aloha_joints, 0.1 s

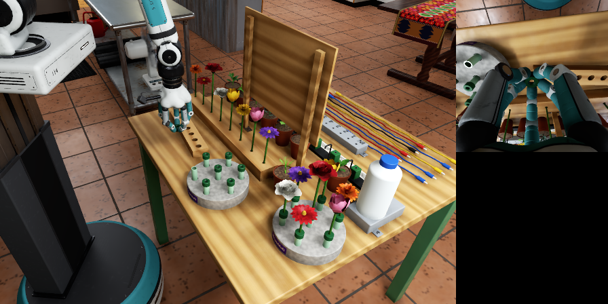R joints -15 39 128 2 13 -52, 431 100 957, 0 1 -100, 43 91 1, 18, tips 0 -17 146, 16 -5 147, 10 14 146, -10 14 148, -17 -5 147. Torso joints 880. Base. Camera 669 -820 1578, -6 79 -61, 100 8 1
[-0.256, 0.688, 2.231, 0.032, 0.219, -0.908, 0.12, 0.000, -0.017, 0.146, 0.016, -0.005, 0.147, 0.010, 0.014, 0.146, -0.010, 0.014, 0.148, -0.017, -0.005, 0.147, 0.880, 0.000, 0.000, 0.000]

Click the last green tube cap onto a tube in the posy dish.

[-0.132, 0.670, 2.189, 0.013, 0.283, -1.034, 0.02, 0.000, -0.006, 0.141, 0.001, -0.001, 0.139, 0.002, 0.004, 0.140, -0.001, -0.002, 0.138, -0.005, 0.000, 0.140, 0.880, 0.000, 0.000, 0.000]
